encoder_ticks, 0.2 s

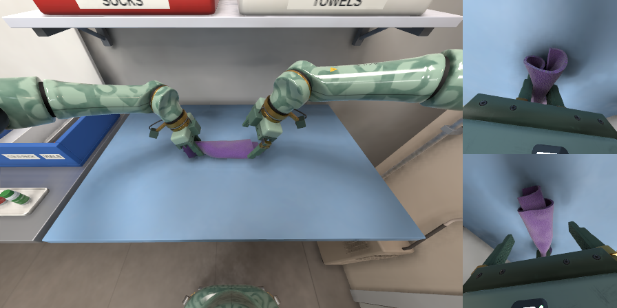R joints 119 32 -110 101 -95 59 -48, 560 -57 884, 16 39 -91, -97 -9 -22, 110. L joints 112 33 -113 90 -87 65 -59, 571 110 820, 0 -35 -94, 100 1 0, 24. Torso joints 203. Base. Head 0 50. Camera 206 0 1230, 64 0 -77, 0 -100 0
3404,2407,795,3197,962,2724,1501,110,3325,2421,762,3068,1060,2785,1374,24,203,0,0,2048,2048,2617

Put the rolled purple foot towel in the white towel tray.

3398,2391,802,3170,997,2759,1532,110,3325,2421,762,3068,1060,2784,1375,22,203,0,0,2048,2048,2616
